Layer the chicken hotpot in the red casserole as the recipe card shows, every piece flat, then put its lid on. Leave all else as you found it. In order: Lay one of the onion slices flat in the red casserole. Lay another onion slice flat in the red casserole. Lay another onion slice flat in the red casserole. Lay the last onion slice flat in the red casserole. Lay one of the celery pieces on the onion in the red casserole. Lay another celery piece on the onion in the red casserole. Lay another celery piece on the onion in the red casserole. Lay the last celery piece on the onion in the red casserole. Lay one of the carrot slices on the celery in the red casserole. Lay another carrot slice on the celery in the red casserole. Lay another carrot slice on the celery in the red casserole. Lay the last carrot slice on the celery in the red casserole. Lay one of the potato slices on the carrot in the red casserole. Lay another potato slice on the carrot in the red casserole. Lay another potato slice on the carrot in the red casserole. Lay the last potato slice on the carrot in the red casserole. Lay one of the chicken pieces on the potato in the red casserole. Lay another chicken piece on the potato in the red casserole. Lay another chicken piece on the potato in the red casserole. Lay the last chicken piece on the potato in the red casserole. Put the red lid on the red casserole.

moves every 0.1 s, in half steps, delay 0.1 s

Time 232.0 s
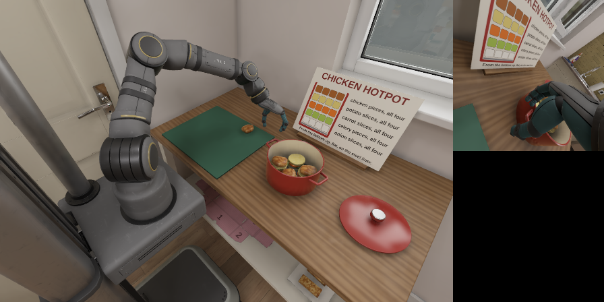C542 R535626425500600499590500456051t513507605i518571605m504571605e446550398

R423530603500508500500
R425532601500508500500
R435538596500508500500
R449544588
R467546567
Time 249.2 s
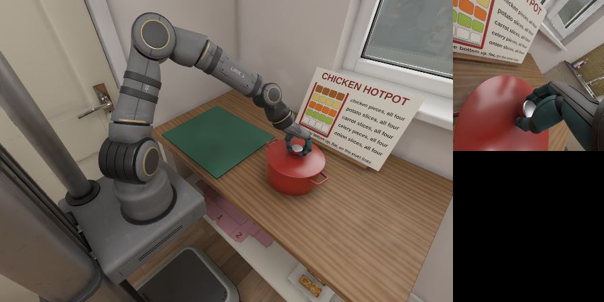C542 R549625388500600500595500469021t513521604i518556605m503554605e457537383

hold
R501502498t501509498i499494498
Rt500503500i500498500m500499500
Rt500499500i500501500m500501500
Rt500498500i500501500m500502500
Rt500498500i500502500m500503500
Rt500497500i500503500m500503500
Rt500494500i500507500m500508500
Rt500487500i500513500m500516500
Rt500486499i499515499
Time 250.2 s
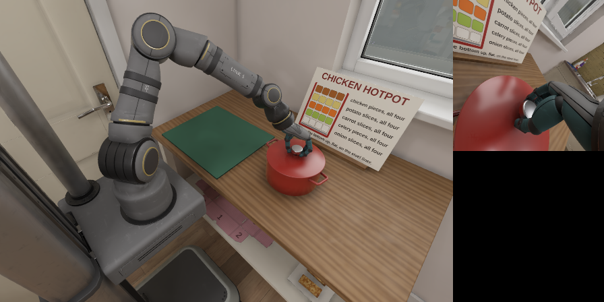C542 R549625387500600500595500469028t513518604i518559605m503557605e458537383

Rt500487499i499513499
Rt500498500i499506500
Rt500502501i500498501
Rt500505501m501501501
Rt500503500i500496500
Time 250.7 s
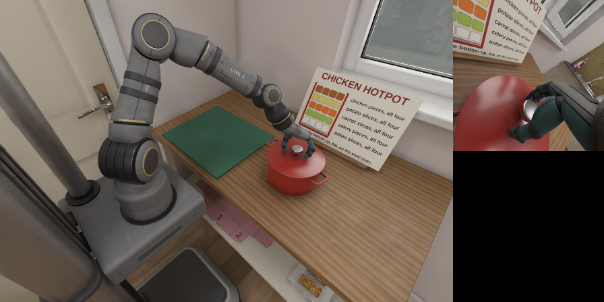C542 R549625387500600500595500469054t513506604i517574605m503571605e457537383

Ri500498500
Rt500502500i500498500m500499500
R502496501t500507500i500495500m500496500
R502482501t499500500i500499500m500498500
R500458500t500499500i500501500
R494426498
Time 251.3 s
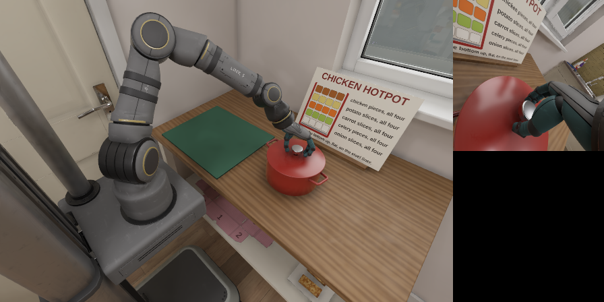C542 R549624388500600500595500469044t513512605i518567605m504569605e457536383

R486400493
R470390488
R458398481
R456426481
R463452483
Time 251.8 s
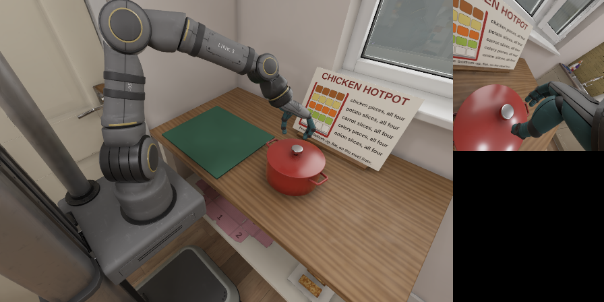C542 R544603386501600500595499469047t513510605i518569605m504569605e449528373

R478476490
hold
hold
R500500500
hold
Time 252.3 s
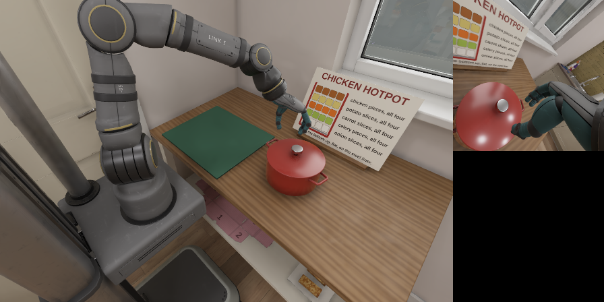C542 R540599384500600500595500469047t513510605i518570605m504569605e444525365

hold
hold
hold
hold
hold
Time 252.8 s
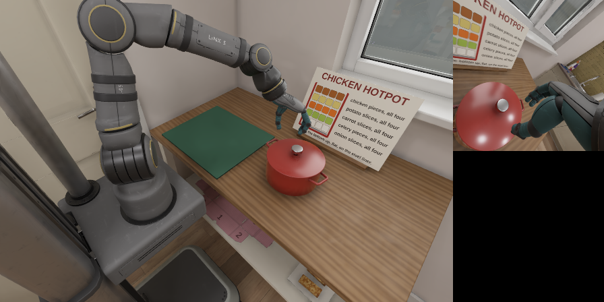C542 R540599384500600500595500469047t513510605i518569605m504569605e444525365

hold
hold
hold
hold
hold
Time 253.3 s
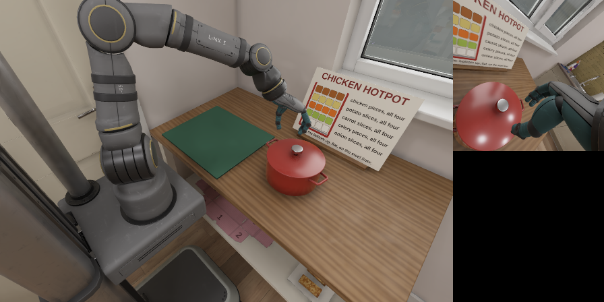C542 R540599384500600500595500469047t513510605i518570605m504569605e444525365

done
